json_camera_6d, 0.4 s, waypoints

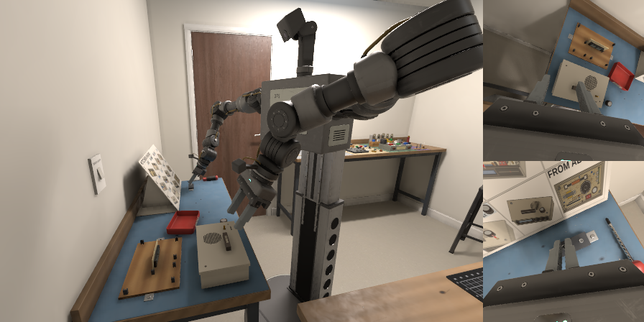R -312 125 1319, -57 79 22, -1 -28 96, 8. L -15 143 551, -51 83 21, -33 -41 85, 52. Base. Camera 518, 0 -96 -27
{"right": {"position": [-0.312, 0.125, 1.319], "rotation": [-0.822, -0.545, -0.165, -0.010, -0.276, 0.961], "gripper": 0.008}, "left": {"position": [-0.015, 0.143, 0.551], "rotation": [-0.796, -0.365, -0.483, -0.326, -0.413, 0.850], "gripper": 0.052}, "base": [0.000, 0.000, 0.000]}

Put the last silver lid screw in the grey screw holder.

{"right": {"position": [-0.311, 0.135, 1.321], "rotation": [-0.822, -0.545, -0.166, -0.010, -0.277, 0.961], "gripper": 0.000}, "left": {"position": [-0.015, 0.143, 0.551], "rotation": [-0.796, -0.365, -0.483, -0.326, -0.413, 0.850], "gripper": 0.052}, "base": [0.000, 0.000, 0.000]}
